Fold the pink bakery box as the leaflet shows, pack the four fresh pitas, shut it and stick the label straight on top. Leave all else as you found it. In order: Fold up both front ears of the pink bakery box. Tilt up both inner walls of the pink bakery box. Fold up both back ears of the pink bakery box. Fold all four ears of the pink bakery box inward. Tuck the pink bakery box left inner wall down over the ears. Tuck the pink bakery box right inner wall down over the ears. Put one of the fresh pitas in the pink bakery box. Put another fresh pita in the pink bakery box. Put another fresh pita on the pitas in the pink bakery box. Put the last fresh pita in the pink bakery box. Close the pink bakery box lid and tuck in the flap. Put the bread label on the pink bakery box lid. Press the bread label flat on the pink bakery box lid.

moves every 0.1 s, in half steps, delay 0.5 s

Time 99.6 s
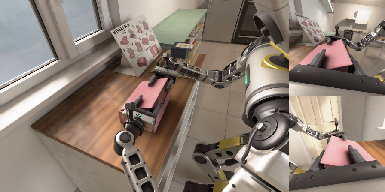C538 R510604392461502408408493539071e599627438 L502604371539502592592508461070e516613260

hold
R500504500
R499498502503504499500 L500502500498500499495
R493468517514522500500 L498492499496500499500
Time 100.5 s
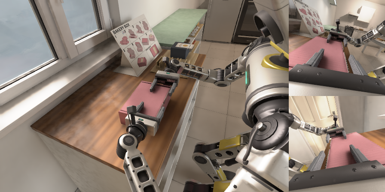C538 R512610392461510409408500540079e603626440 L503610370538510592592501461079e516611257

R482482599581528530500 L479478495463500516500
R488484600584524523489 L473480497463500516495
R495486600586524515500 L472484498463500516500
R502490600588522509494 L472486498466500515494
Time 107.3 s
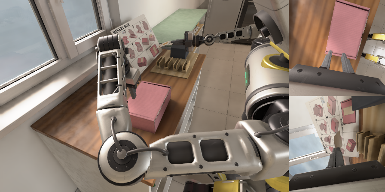C538 R535593494406514530513599496000e653566456 L481594367509597524593500462030e489567288

R444500397
R450500392
R455500392
R455500392
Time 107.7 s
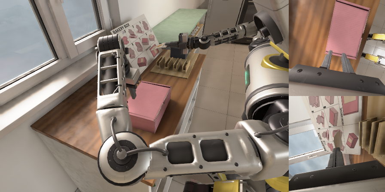C538 R524593484405514530513599496000e645564461 L481594367509597524593500462030e489567288

R456500390500498500500
R459500390
R467502388e389554490
R479504384
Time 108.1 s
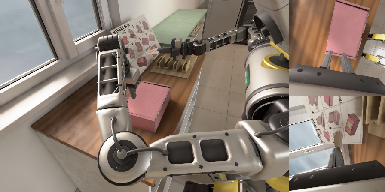C538 R512593463405514529513599496000e633572466 L481594367509597524593500462030e489567288

R494504385
R506508384
R515510385500498500500
R518510384e403550432
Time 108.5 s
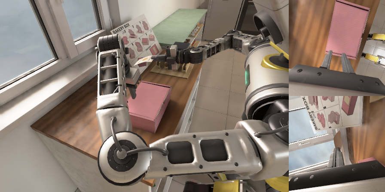C538 R503593439405514529513599496000e612584468 L481594367509597524593500462030e489567288

R520510385e403546418
R518508399e419538416
R510506442
hold
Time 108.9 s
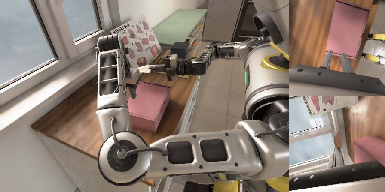C538 R501594414405514528513599496000e589597460 L481594367509597524593500462030e489567288

hold
hold
hold
hold
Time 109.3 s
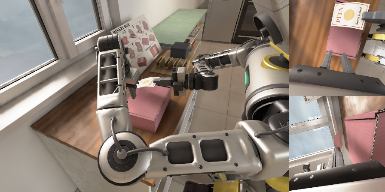C538 R506596390405514528513599496000e570607444 L481594367509597524593500462030e489567288

Re491484506
Re479464513
Re474450514
Re475446512
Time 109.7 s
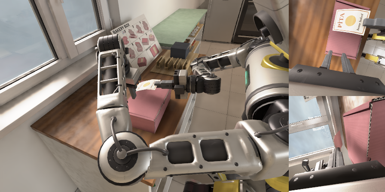C538 R506596388405514528513599496000e568608442 L481594367509597524593500462030e489567288

Re474446509
Re479454505
hold
hold
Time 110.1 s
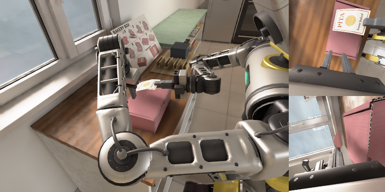C538 R506596388405514528513599496000e566604443 L481594367509597524593500462030e489567288

hold
hold
R505518496 L515508532497500501500
R509536494 L528514562
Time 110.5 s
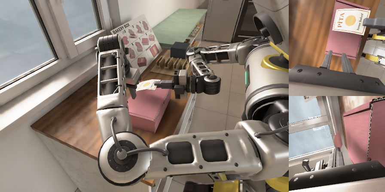C538 R506596388405514528513599496000e561593445 L481594367509597524593500462030e489567288

R509542497 L534518578494500501500
R507536497e504512498 L533518576493500503500
R504532498 L533522573495500504500
R505528496 L531530569496500502500
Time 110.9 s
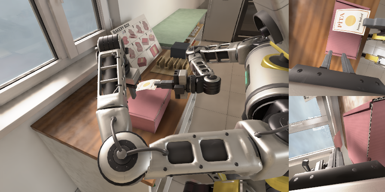C538 R506596388405514528513599496000e561592445 L481594367509597524593500462030e489567288

R505524496 L521550551496500502500
R503518499 L513568531496500502500
R502512501 L505562513e503522507
R502504501500500500514 L502542504499500502500
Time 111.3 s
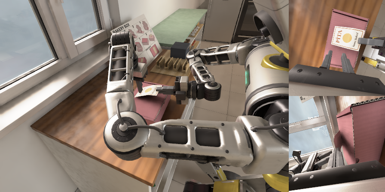C538 R508604387405514528513599496000e562596444 L488597382509598520593499462030e489567303

R503496499500500500512 L501520498
R507492497498500499508e505514496 L501512498
R521494490e509532490
R537494484e511540483 L501508498
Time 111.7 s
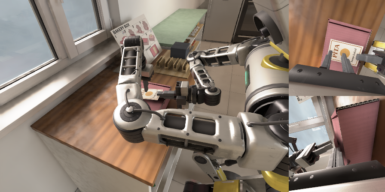C538 R509609387405514528513599496000e563599443 L492607393507598516593500462030e492571314

R533488479502498504500e506532480 L504498498
R519486479504496508500e502522482 L514486493
R507486478503494509500e501514488 L548478479
R503486478503492509500e501512491 L576482467
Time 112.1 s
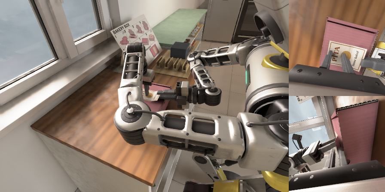C538 R509608386405514528513599495013e564600443 L493612393506598516593501462030e492572314

R500484476503490507500e500510493 L561510474
R495484475502490504500e500508493 L528536487
R493484478502492504500e500508490 L508530496
R495482479501494506508e499510487 L502506497499500497505
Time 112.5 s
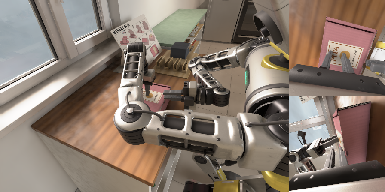C538 R516606383404511526511599497014e565606440 L494611393506599516593500462030e492571313

R492480483501496503500e501516484 L495474487
R491476482500496500509e502520479 L484440474498500499507
R492472480e501524477 L471430454
R492468483500498500509e499524473 L461444433500500500505
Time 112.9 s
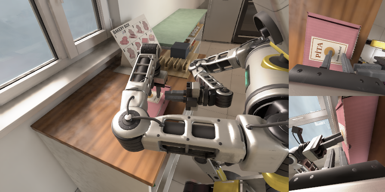C538 R516603377402506520506600499014e565609438 L505612388506599516593501462030e491573310

R490466486e499522470 L453454423
R488466489501500503510e499520470 L454456421500500500505
R487468494e500518471 L454458421e503466425
R491472496500500500500e502518475 L456462427e507466430
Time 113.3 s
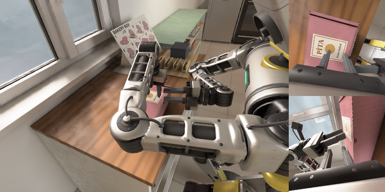C538 R514599373401504517504600500031e566612435 L504606385506598516593500463040e490570307

R494482498e501510484 L473476455e505482460
L491492484
hold
hold
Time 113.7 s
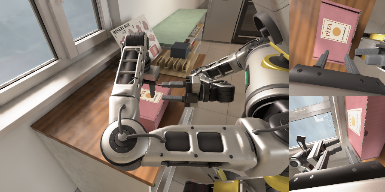C538 R512591370401504516504600500050e565617428 L495595370506598517593500463050e489566293

hold
hold
hold
hold
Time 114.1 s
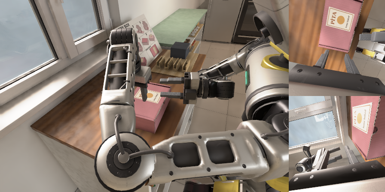C538 R510587370401504516504600500050e565619425 L489590359506598516593500462050e490562283

hold
hold
hold
hold
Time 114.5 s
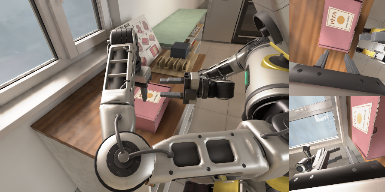C538 R510587370401504516504600500050e565619425 L489590360506598516593500462050e490562283

hold
hold
hold
hold
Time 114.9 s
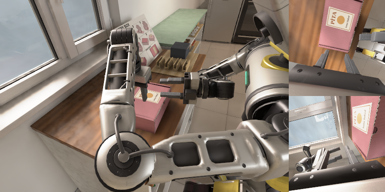C538 R510588370401504516504600500050e565619425 L489590360506598516593500462050e490562283

done
